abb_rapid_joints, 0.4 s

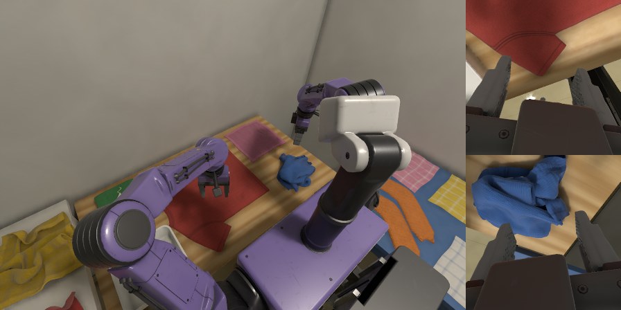R joints 163 -5 -31 113 34 -65 -57, 414 -410 191, 0 0 -100, 59 -81 0, 69. L joints 150 21 51 116 -18 -77 49, 384 57 203, 0 0 -100, -59 -81 0, 70. Torso joints 642. Base. Camera 3 276 865, 54 -42 -73, -60 -80 1
T_ROB_R: MoveAbsJ [162.7,-5.3,-31.4,113.4,34.0,-64.8,-57.2], vmax, fine, tool0;
T_ROB_R: g_MoveTo 69.0;
T_ROB_L: MoveAbsJ [150.3,21.1,51.3,116.0,-18.2,-77.3,48.8], vmax, fine, tool0;
T_ROB_L: g_MoveTo 70.0;
Set_torso [641.6];
Set_base [0.0,0.0,0.0];

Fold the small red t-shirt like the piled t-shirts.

T_ROB_R: MoveAbsJ [165.7,-10.6,-17.4,122.1,34.1,-56.8,-65.3], vmax, fine, tool0;
T_ROB_R: g_MoveTo 66.0;
T_ROB_L: MoveAbsJ [146.4,27.7,51.2,128.1,-30.6,-71.6,38.5], vmax, fine, tool0;
T_ROB_L: g_MoveTo 67.0;
